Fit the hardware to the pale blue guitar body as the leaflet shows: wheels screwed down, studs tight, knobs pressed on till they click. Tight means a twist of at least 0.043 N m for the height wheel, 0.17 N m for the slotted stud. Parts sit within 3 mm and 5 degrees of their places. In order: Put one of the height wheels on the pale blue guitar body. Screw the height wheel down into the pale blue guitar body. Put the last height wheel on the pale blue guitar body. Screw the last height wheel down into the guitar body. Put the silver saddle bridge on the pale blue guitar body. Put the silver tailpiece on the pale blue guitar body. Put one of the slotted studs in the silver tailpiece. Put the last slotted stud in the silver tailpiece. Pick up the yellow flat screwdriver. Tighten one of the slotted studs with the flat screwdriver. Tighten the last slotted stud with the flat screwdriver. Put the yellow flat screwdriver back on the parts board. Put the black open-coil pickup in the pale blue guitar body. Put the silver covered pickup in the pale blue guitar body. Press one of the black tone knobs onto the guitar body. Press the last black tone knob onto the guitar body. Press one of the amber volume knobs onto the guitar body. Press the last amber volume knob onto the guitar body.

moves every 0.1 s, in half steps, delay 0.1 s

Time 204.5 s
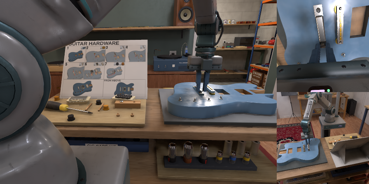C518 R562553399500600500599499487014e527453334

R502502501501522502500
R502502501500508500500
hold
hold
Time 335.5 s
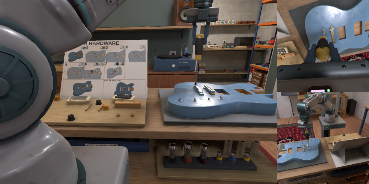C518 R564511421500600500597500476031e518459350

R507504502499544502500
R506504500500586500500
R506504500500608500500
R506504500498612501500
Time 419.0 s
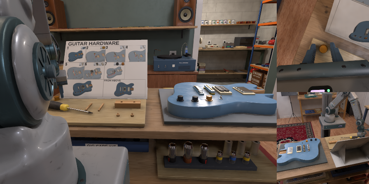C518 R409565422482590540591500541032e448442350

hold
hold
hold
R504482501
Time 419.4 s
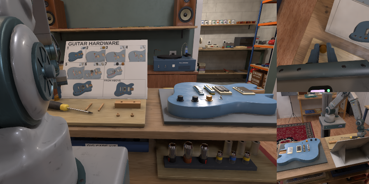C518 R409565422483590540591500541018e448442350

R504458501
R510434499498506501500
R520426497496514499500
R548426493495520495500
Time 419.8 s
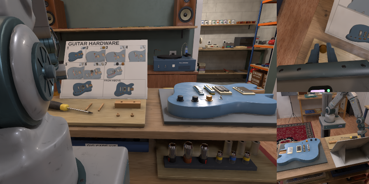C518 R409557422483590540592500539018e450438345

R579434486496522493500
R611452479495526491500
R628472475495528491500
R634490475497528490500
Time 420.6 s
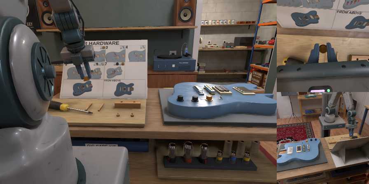C518 R451541414506592539600492504018e459426328

R634504475502524508500
R634504475500524508500
R636504473501524510500
R636504472501524510500
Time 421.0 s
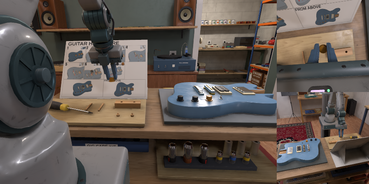C518 R479541408509592539599497486018e471424325

R636504472503524510500
R634504473503524510500
R633504471503524510500
R633504471500524508500
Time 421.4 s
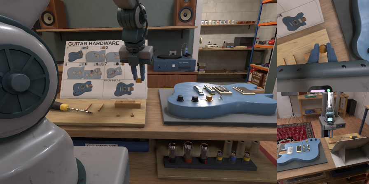C518 R506541403509592539595504469018e485425323

R633504471499526504500
R633504471498526499500
R633504471497526497500
R633502471498528492500
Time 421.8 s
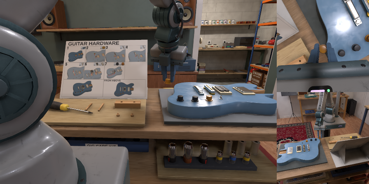C518 R534541397512592537587508452018e497428322

R629504472497528490500
R614506476499524490500
R602508480500520492500
R590512481500518492500
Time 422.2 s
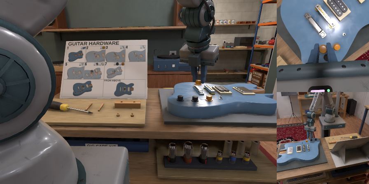C518 R560542392524592532577503436018e504432326

R576516483500516494500
R555524489501512496500
R537526492501510498500
R520520497
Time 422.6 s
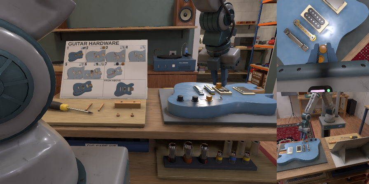C518 R575544389531590530569500428018e510437329

hold
hold
R502504499
R502506501
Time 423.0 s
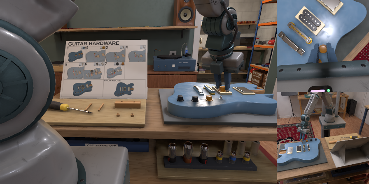C518 R577546388532590529567500426018e511438330

R504510501
R504516501499500498500
R504518501
R504520501
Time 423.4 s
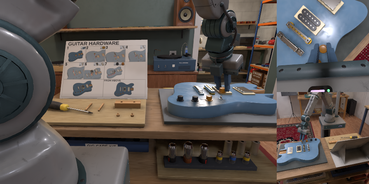C518 R578548388533590529567499426018e512439330

R504522501
R504522499
R502520499
R502518499
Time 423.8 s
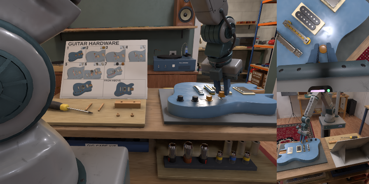C518 R578552388533590529567499426018e513441331

R504516501
R504510501
R504508501
R504510501
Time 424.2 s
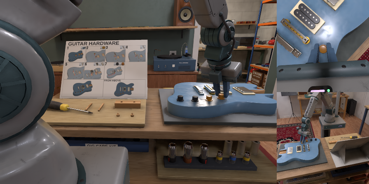C518 R578554388533590529567499426018e514441332

hold
hold
R504504499500500500500
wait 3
R504502499500500500500
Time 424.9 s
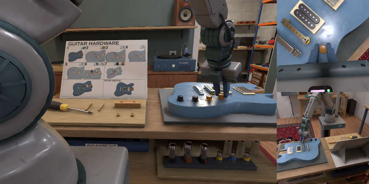C518 R578554388533590530567499426018e514441331

hold
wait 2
R504502499500500500514
R504502499500500500513
hold
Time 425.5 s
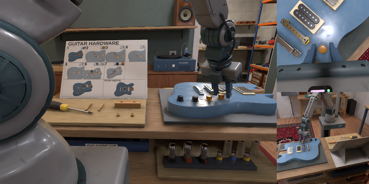C518 R578554388533590530567500426032e515441331

hold
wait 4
R502506499
R500506500
hold
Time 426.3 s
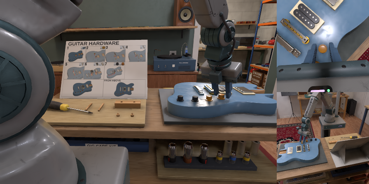C518 R578554388533590530567500426031e514441331

hold
hold
R505486503
R503468503
R493448498
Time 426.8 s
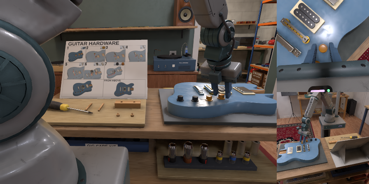C518 R577553388533590530567500426031e514441331

R481440491498500501500
R465430485
R451428480
R444434476
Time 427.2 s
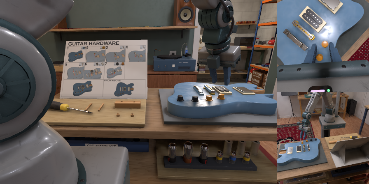C518 R573540387533590529567499426031e505434327

R443442474
R450452477
R457458481
R467468484
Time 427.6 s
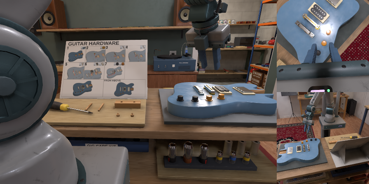C518 R560526382533589530567499426031e491425318

R474476489
R488488493
hold
hold
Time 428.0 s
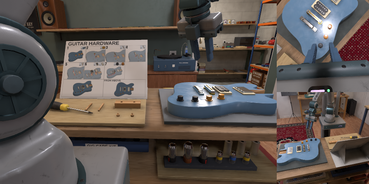C518 R554520379533590529567499426031e485422312

hold
hold
hold
R506502498
hold
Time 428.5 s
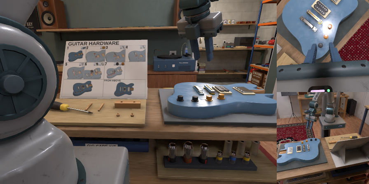C518 R554520379533590529567499426031e485422312

hold
hold
hold
hold
